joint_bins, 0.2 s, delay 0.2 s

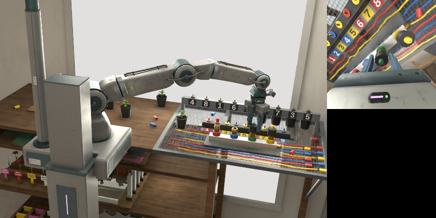R joints 62 71 -1 33 0 76 -24, 395 -636 112, -1 0 -100, -61 -79 1, 45. Torso joints 597. Base. Camera -1425 -669 962, 89 22 -40, 26 -97 3

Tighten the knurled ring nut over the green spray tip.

131 129 139 126 118 130 51 104 128 128 128 128
